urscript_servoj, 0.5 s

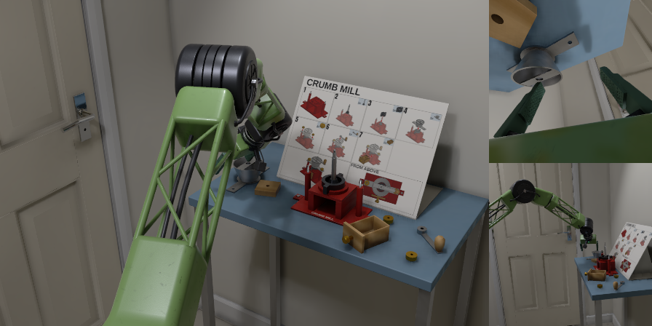R joints -8 52 73 52 41 -90, 1095 279 76, 30 57 -77, -88 47 0, 104. Torso joints 580. Base. Camera -266 -352 832, 82 36 -45, 39 -92 -3
servoj([-0.1465, 0.9056, 1.2827, 0.9065, 0.7187, -1.5743])
rq_move(1)
set_torso([0.580])
set_base([0.000, 0.000, 0.0000])

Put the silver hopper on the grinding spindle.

servoj([-0.1242, 0.9358, 1.1850, 0.8511, 0.7761, -1.5147])
